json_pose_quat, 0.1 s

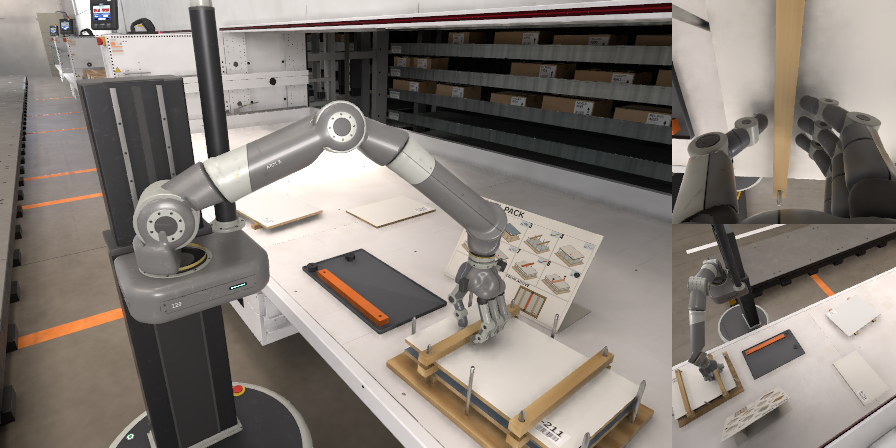R 359 617 669, 2 0 -100, 100 4 2, 40, tips 0 -34 175, 30 29 178, 0 29 178, -30 29 178. Base. Camera 948 -161 1342, -78 49 -39, 54 84 -1
{"arm": {"position": [0.359, 0.617, 0.669], "rotation": [0.004, 0.693, 0.721, 0.007], "gripper": 0.040, "thumb": [0.000, -0.034, 0.175], "index": [0.030, 0.029, 0.178], "middle": [0.000, 0.029, 0.178], "ring": [-0.030, 0.029, 0.178]}, "base": [0.000, 0.000, 0.000]}

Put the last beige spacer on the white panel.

{"arm": {"position": [0.360, 0.615, 0.716], "rotation": [0.000, 0.699, 0.715, 0.011], "thumb": [0.000, -0.035, 0.175], "middle": [0.000, 0.028, 0.178]}}
